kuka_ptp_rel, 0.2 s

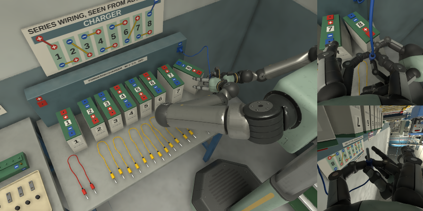R joints 45 46 -97 95 21 27 -38, 502 6 944, 32 95 -1, -95 32 -1, 11, tips 0 -17 129, 23 78 145, 0 12 131, -23 78 145. L joints 57 33 -107 124 32 -77 149, 502 8 958, 77 -20 -61, -29 -96 -5, 8, tips 0 19 144, 23 -80 144, 0 -7 146, -23 -81 144. Torso joints 814. Base. Camera -62 697 1918, 48 -31 -82, -52 -86 2

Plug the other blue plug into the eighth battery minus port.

R: GRIP(12.3)
R: SET_thumb({thumb_x 0.0, thumb_y -1.1, thumb_z -0.5})
R: SET_middle({middle_x 0.0, middle_y 1.2, middle_z -0.5})
L: GRIP(0.0)
L: SET_ring({ring_x 0.0, ring_y 1.4, ring_z 0.7})
